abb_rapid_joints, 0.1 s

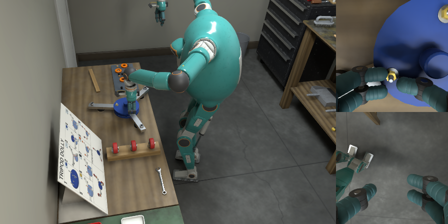R joints 71 97 -41 131 -69 96 -62, 307 -310 210, 0 0 -100, 47 -88 0, 40, tips 0 -29 145, 12 28 146, -12 28 146. L joints 51 96 -57 118 -90 72 -39, 351 405 36, 0 0 -100, 25 -97 0, 9, tips 0 14 130, 12 -13 131, -12 -12 130. Torso joints 482. Base. Camera 46 1694 1187, 6 -75 -66, -99 -13 5
T_ROB_R: MoveAbsJ [70.5,96.8,-40.9,131.0,-68.6,95.6,-62.1], vmax, fine, tool0;
T_ROB_R: g_MoveTo 39.6;
T_ROB_R: Set_thumb [0.0,-29.0,145.3];
T_ROB_R: Set_index [11.5,27.7,146.5];
T_ROB_R: Set_middle [-11.5,27.7,146.3];
T_ROB_L: MoveAbsJ [50.9,96.1,-56.8,117.9,-89.6,71.8,-38.6], vmax, fine, tool0;
T_ROB_L: g_MoveTo 9.4;
T_ROB_L: Set_thumb [0.0,13.8,129.7];
T_ROB_L: Set_index [11.5,-13.2,131.1];
T_ROB_L: Set_middle [-11.5,-12.3,130.3];
Set_torso [482.3];
Set_base [0.0,0.0,0.0];

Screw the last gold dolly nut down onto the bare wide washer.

T_ROB_R: g_MoveTo 39.3;
T_ROB_R: Set_thumb [0.0,-29.1,145.2];
T_ROB_R: Set_index [11.5,27.5,146.4];
T_ROB_R: Set_middle [-11.5,28.3,146.3];
T_ROB_L: MoveAbsJ [50.9,95.9,-56.7,117.8,-89.7,71.8,-37.5], vmax, fine, tool0;
T_ROB_L: Set_thumb [0.0,13.3,130.0];
T_ROB_L: Set_index [11.5,-12.9,131.1];
T_ROB_L: Set_middle [-11.5,-11.7,130.7];
